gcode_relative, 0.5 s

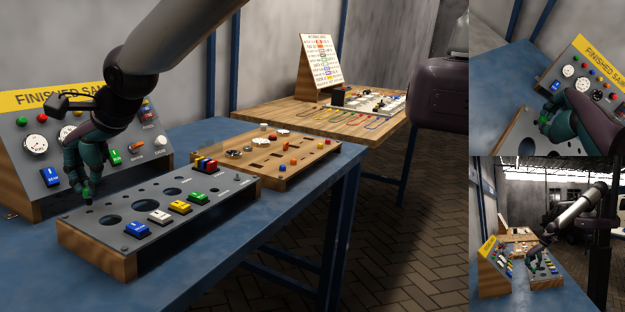R 593 348 64, 0 0 -100, 100 0 0, 9, tips 15 33 124, 24 59 125, 6 57 125, -10 43 56, -22 42 51. Base. Camera 58 682 335, 53 -78 -33, -82 -57 4

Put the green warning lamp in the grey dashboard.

G91 G1 X1.5 Y0.3 Z-10.4 A-0.5 B-0.5 C0.0 S0.0
